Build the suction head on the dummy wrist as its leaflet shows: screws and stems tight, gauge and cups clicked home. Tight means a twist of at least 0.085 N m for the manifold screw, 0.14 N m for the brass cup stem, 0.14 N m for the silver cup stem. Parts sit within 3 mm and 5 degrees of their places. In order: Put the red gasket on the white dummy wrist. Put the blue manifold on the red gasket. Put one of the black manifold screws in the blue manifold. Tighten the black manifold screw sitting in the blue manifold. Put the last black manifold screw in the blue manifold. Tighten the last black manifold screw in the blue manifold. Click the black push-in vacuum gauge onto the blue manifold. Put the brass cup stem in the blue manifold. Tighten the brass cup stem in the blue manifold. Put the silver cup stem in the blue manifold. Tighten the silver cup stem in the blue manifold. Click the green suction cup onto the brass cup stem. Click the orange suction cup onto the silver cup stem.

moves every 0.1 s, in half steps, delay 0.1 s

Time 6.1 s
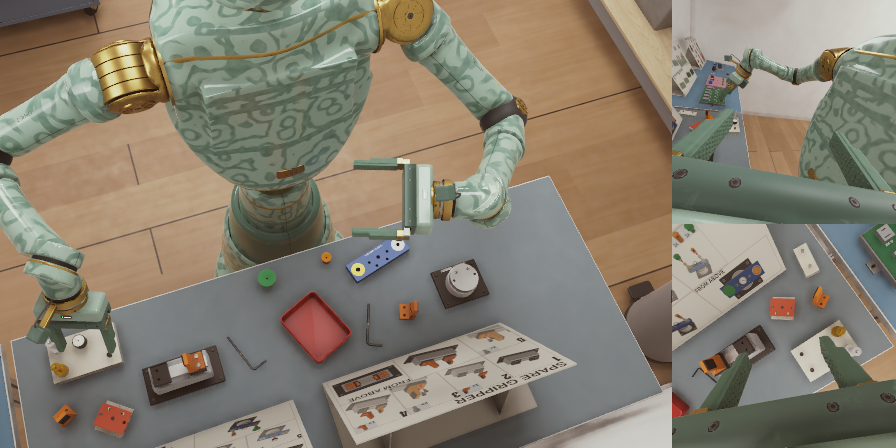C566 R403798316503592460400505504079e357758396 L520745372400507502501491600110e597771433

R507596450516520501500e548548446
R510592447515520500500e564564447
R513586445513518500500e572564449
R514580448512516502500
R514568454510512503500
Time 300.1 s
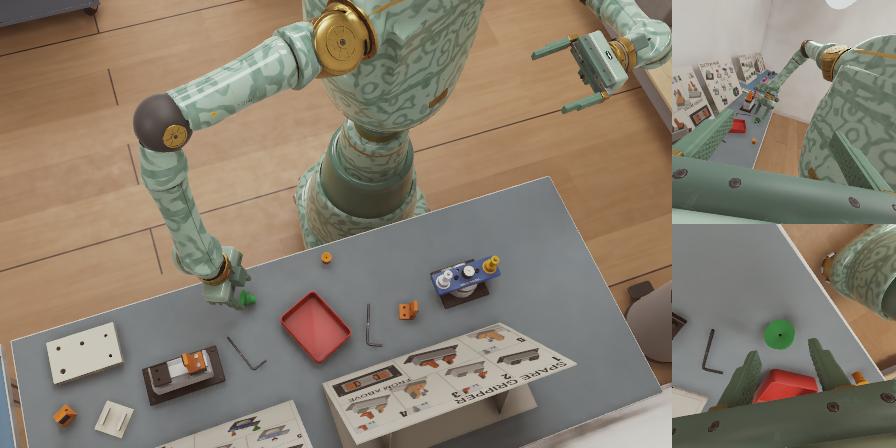C566 R468836357533594495513501599055e444720390 L611745435408507461460491591110e657771522

R499508498500486500500e498514501
R501512498500490500500
R501518498
R500526500
R500530500
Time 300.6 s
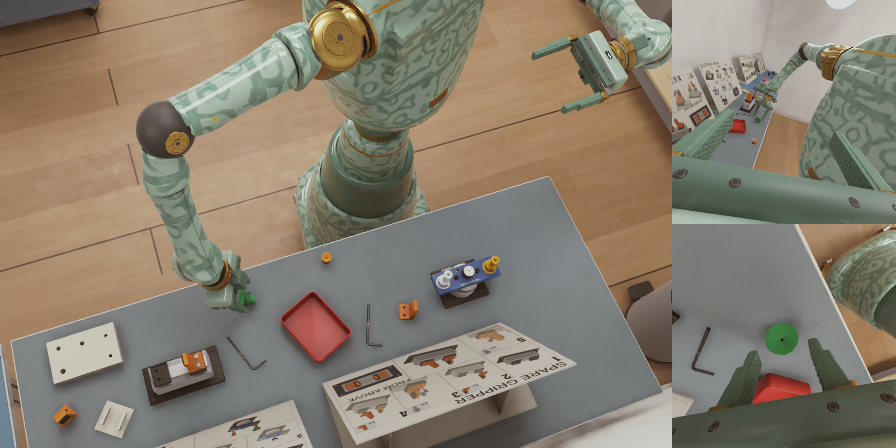C566 R468840356533594497505501600055e444723389 L611745435408507461460491591110e657770522

R499528502
R498522501
hold
R500502500
hold
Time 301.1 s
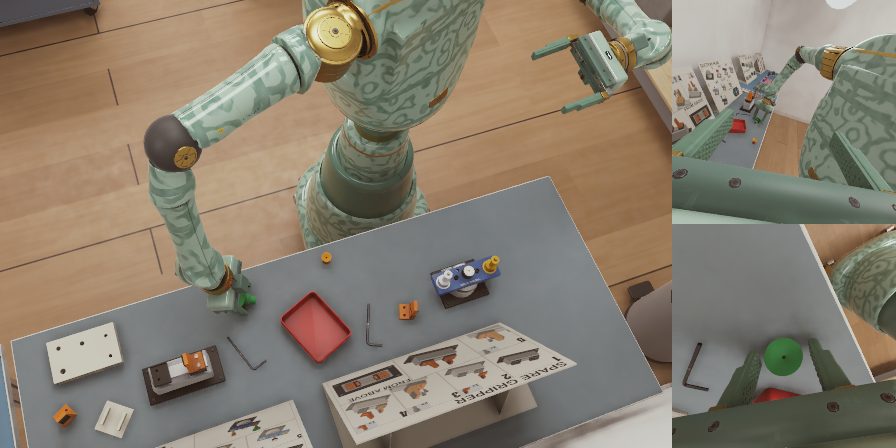C566 R468846356534594497505501600055e446728387 L611745435408507461460491591110e657770522

hold
R500500500500498500496
hold
R500500500500500500496
hold
